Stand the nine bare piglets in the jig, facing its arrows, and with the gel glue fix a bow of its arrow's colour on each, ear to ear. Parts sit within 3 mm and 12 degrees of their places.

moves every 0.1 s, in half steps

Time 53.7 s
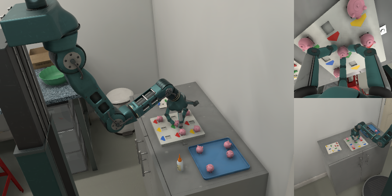C532 R514726547500600500426500433038t500472652i523513653m476514652e444681503

hold
hold
hold
hold
R500486500
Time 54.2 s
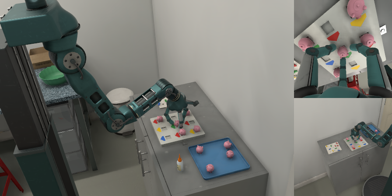C532 R514726547500600500426500433043t500470652i526515653m474515653e444681503

R501472498t500498500i502501500m498501500
R507454492
R518442478
R541448452t500499500
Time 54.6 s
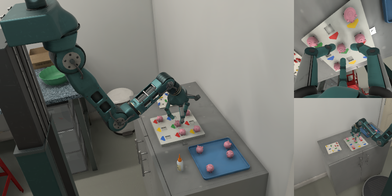C532 R516715544501600500426501433047t500469652i527516653m472516653e447680503

R563466428
R574484415
R577494411
R577500411
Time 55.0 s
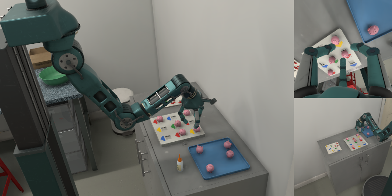C532 R532712526500600500426500433047t500468652i528516653m472516653e457677499

R574500413
R574500413
R576500413
R577500411
